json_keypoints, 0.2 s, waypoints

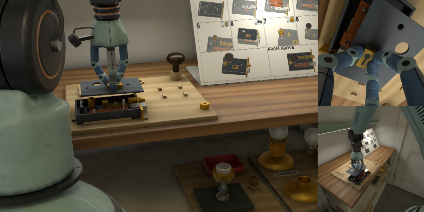R 462 -8 86, 0 1 -100, 95 30 0, 11, tips 0 -21 149, 6 7 146, -7 7 147. Base. Camera -511 -247 424, 92 12 -38, 12 -99 -3
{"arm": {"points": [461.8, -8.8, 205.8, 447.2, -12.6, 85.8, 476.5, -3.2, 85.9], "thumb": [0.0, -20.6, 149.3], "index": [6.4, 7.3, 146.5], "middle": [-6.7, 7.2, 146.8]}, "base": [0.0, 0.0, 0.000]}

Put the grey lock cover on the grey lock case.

{"arm": {"points": [454.3, -6.5, 213.8, 445.1, -9.1, 93.8, 464.2, -3.0, 93.9], "thumb": [0.0, 4.0, 137.0], "index": [-2.2, -9.4, 137.1], "middle": [1.3, -9.4, 138.1]}, "base": [-0.1, 0.0, 0.000]}
